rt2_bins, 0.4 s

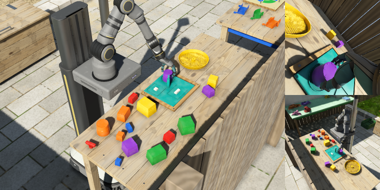R 273 317 63, -1 -1 -100, 99 14 -2, 60, tips 13 3 105, 18 76 105, 3 75 105. Base. Camera 1118 -963 1335, -46 56 -69, 78 62 -2

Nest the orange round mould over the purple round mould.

0 162 96 168 129 127 139 28 128 125 128 128 131 128 128 131 128 128 128 128
